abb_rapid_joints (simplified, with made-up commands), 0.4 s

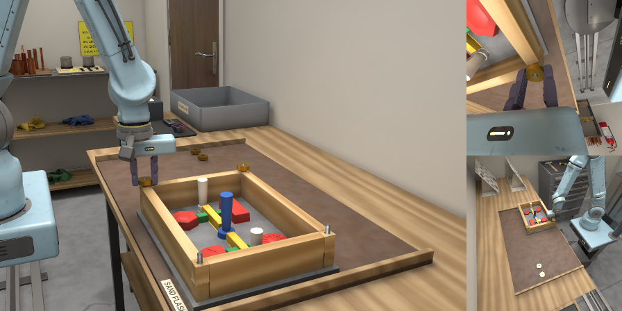R joints 39 19 22 143 -27 23 -84, 348 -105 99, 0 0 -100, -99 17 0, 27. Torso joints 519. Base. Camera 161 -979 445, 39 86 -32, 91 -41 1
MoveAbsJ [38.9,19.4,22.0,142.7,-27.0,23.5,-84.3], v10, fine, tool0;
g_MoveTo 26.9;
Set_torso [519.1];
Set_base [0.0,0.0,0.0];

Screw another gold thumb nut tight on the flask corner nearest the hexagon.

MoveAbsJ [25.2,18.5,8.0,142.2,-11.9,22.2,-42.4], v150, fine, tool0;
g_MoveTo 0.5;
Set_base [0.0,-0.2,0.0];
